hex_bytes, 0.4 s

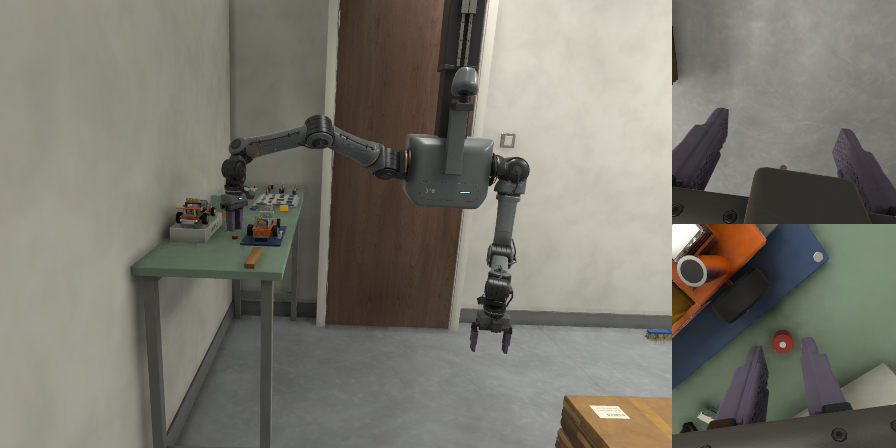R -349 429 1576, 0 100 0, -47 0 -88, 31. L 543 742 1343, 0 100 0, -100 0 4, 94. Base. Camera 1325, 1 25 97, 100 -5 0

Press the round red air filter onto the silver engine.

80480294D800800800ABC800800800800800800000800800800
